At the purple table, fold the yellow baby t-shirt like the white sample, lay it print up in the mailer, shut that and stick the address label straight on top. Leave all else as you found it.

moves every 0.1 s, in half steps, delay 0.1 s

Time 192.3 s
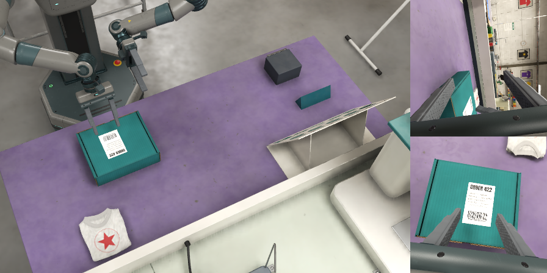C557 R418887512519591462411500455079e322815554 L452876559544517412508402485105e498841648

R481424522 L520472518
R481426522500500500516 L518474516500500500508
R483432522 L514478514
R482440520500500500516 L512482512500500500508
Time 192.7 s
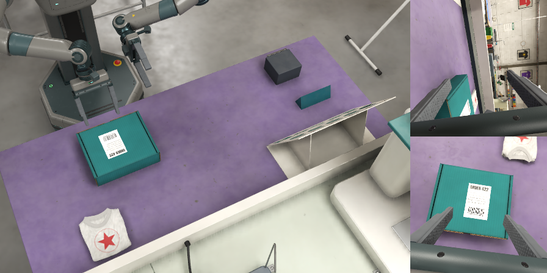C557 R415875516519590462411500455112e318808556 L456872562543518412508402484120e502838653

R486454516 L510486510
R490466510 L508490508
R494482508e504490504
R496492504e506492504
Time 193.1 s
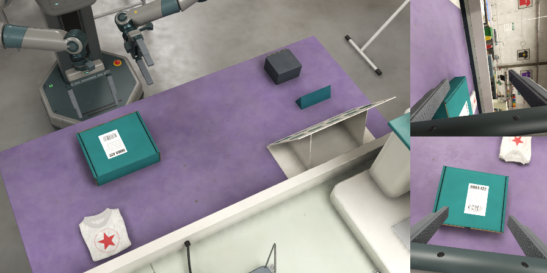C557 R413866518520590462411500455128e315803557 L458870563543518412508402484128e504837656

Re508496502
hold
hold
hold
